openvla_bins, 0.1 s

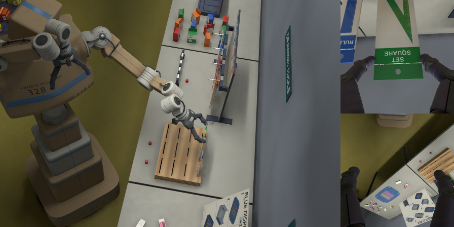R -387 -133 1518, -2 64 77, 84 -41 36, 126, tips 0 -74 146, 0 74 147. L 155 83 1778, 65 53 55, 16 -80 58, 77, tips 0 48 146, 0 -46 147. Base. Camera 1729, 7 -57 -82

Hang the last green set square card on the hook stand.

128 128 128 128 128 128 255 128 128 128 128 128 128 127 116 130 128 128 128 125 128 128 128 128 128 128 128 128 128
